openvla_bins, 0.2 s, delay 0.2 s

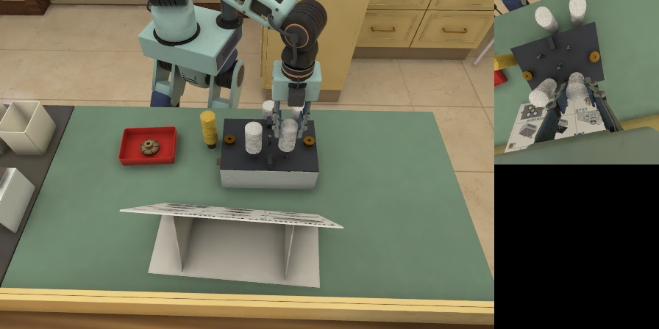R 101 -86 837, 1 56 83, 100 2 -2, 39. Camera 858, 0 -56 -83

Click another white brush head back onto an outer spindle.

128 131 131 128 128 128 51
